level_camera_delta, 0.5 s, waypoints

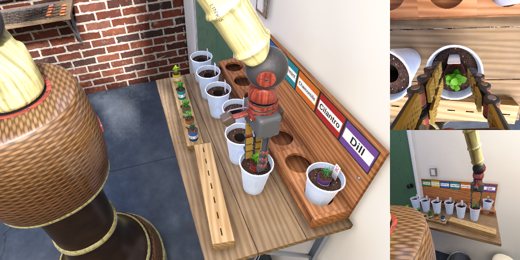R 127 588 482, 3 100 1, 26 0 -96, 39. Base. Camera 722, -4 70 71, 100 6 0

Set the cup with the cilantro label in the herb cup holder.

R500487501508478479541 B500500500
